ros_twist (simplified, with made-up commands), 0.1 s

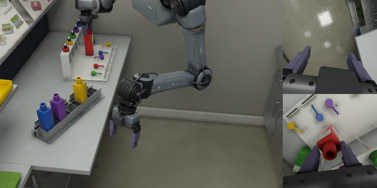R 103 -789 185, 0 0 -100, 80 60 0, 50. L 343 351 295, 16 7 -99, 42 -91 0, 94. Base. Camera 693 1194 1183, -36 -72 -60, -90 44 1

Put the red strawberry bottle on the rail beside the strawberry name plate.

right_twist: {linear: {x: 0.000, y: 0.000, z: 0.000}, angular: {x: 0.00, y: 0.00, z: 0.00}}
right_gripper: {position: 0.010}
left_twist: {linear: {x: 0.000, y: 0.000, z: 0.000}, angular: {x: 0.00, y: 0.00, z: 0.00}}
left_gripper: {position: 0.094}
cmd_vel: {linear: {x: 0.000, y: 0.000}, angular: {z: 0.00}}
